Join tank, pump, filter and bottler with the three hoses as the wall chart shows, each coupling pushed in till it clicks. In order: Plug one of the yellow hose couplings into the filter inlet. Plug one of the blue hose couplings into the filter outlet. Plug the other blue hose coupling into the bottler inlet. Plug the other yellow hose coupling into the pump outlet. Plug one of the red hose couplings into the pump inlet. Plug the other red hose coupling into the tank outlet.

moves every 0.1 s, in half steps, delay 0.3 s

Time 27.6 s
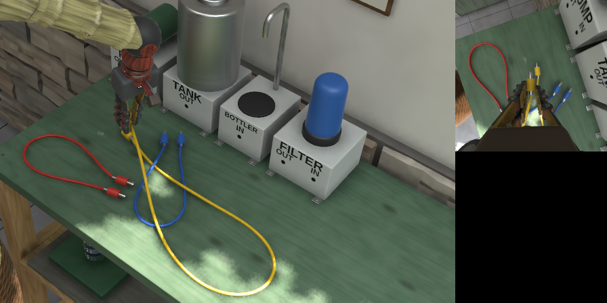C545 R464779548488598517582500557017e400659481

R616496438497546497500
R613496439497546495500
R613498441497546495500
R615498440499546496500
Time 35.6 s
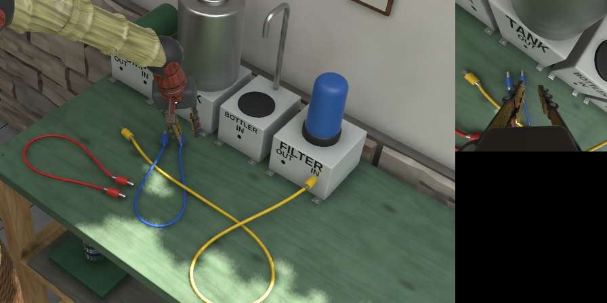C545 R494792554514596523599486500032e411666487

hold
Re523482516
Re523484514
R500498500
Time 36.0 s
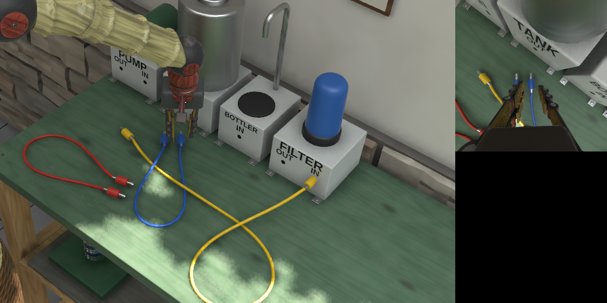C545 R491794556499597523600500505032e418670490

Re521484516
Re521482516
R498496499
hold
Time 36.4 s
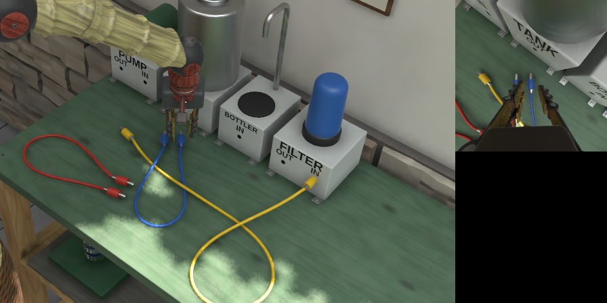C545 R492794556499597523600500505032e419671490

Re521482516
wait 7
R496494499
hold
hold
hold
R497502497
R496508499
